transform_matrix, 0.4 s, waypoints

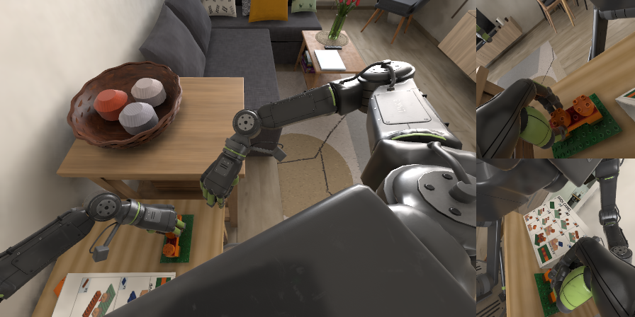R 255 -62 927, -21 26 -94, -48 82 33, 0, tips 21 44 80, 17 48 125, 6 43 74, -10 40 67, -22 39 60. L 286 109 793, -5 1 -100, 42 91 -1, 24, tips 15 -26 124, 24 -65 125, 6 -64 125, -10 -43 56, -22 -42 51. Base. Head -26 58. Camera 85 -30 1424, 48 -23 -85, -44 -90 0
right matrix: -0.853 -0.479 -0.207 0.255 -0.520 0.815 0.256 -0.062 0.046 0.326 -0.944 0.927; gripper: 0.000; thumb: 0.021 0.044 0.080; index: 0.017 0.048 0.125; middle: 0.006 0.043 0.074; ring: -0.010 0.040 0.067; little: -0.022 0.039 0.060
left matrix: -0.906 0.420 -0.052 0.286 0.420 0.907 0.012 0.109 0.052 -0.011 -0.999 0.793; gripper: 0.024; thumb: 0.015 -0.026 0.124; index: 0.024 -0.065 0.125; middle: 0.006 -0.064 0.125; ring: -0.010 -0.043 0.056; little: -0.022 -0.042 0.051
base: 0.000 0.000 0.000
head: -0.452 1.009

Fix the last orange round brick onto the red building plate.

right matrix: -0.853 -0.479 -0.207 0.254 -0.520 0.815 0.256 -0.062 0.046 0.326 -0.944 0.927; thumb: 0.021 0.044 0.081; index: 0.017 0.047 0.125; ring: -0.010 0.040 0.066
left matrix: -0.906 0.420 -0.052 0.286 0.420 0.907 0.014 0.109 0.053 -0.009 -0.999 0.782; gripper: 0.009; thumb: 0.017 -0.049 0.116; index: 0.022 -0.053 0.121; middle: 0.005 -0.054 0.121; ring: -0.010 -0.044 0.056; little: -0.021 -0.041 0.052
base: 0.000 0.000 -0.001
